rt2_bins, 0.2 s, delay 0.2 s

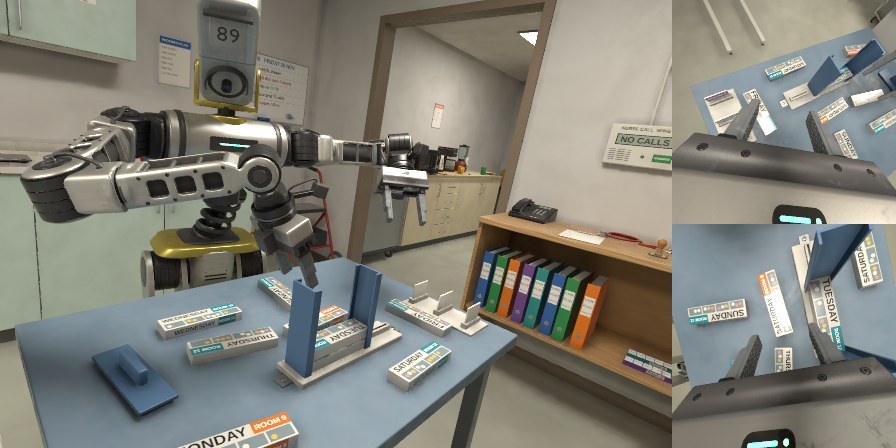R 456 -1 978, -5 45 -89, 99 14 1, 66. L 431 280 1066, 61 -33 -72, -47 -88 0, 66. Base. Camera 989 -334 1232, -77 59 -24, 57 81 13

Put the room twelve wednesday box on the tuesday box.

0 99 100 117 132 129 127 102 128 128 128 128 128 128 102 128 128 128
